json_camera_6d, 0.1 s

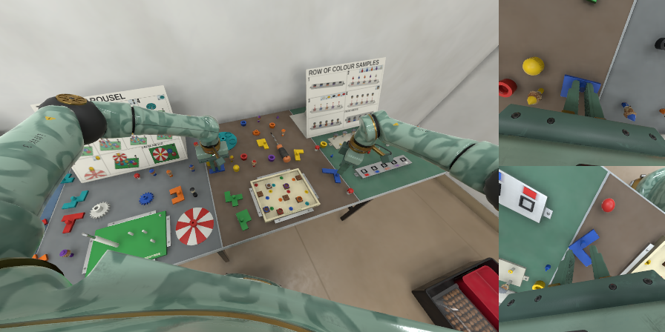R 362 8 651, 0 59 81, -51 69 -51, 28. L -138 5 693, -1 60 80, -96 22 -18, 11. Base. Camera 583, 0 -60 -80
{"right": {"position": [0.362, 0.008, 0.651], "rotation": [0.860, 0.412, -0.302, -0.511, 0.692, -0.510], "gripper": 0.028}, "left": {"position": [-0.138, 0.005, 0.693], "rotation": [0.283, 0.770, -0.572, -0.959, 0.218, -0.181], "gripper": 0.011}, "base": [0.000, 0.000, 0.000]}

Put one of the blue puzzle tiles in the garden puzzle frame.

{"right": {"position": [0.362, 0.008, 0.651], "rotation": [0.860, 0.412, -0.302, -0.511, 0.692, -0.510], "gripper": 0.028}, "left": {"position": [-0.138, 0.005, 0.692], "rotation": [0.283, 0.770, -0.571, -0.959, 0.219, -0.181], "gripper": 0.000}, "base": [0.000, 0.000, 0.000]}
